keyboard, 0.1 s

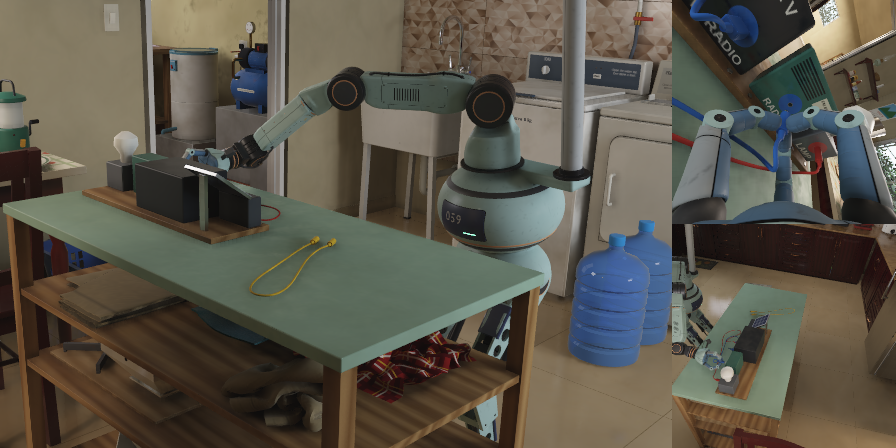R -399 509 2141, -69 14 -71, -67 -49 56, 8, tips 0 -12 131, 10 6 129, -11 6 131. Base. Camera 565, 1 28 96, 100 -3 0

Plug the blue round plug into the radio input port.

> a1 f2 w2 x8 thumb 0 -1 1 index 2 1 2 middle -2 1 2
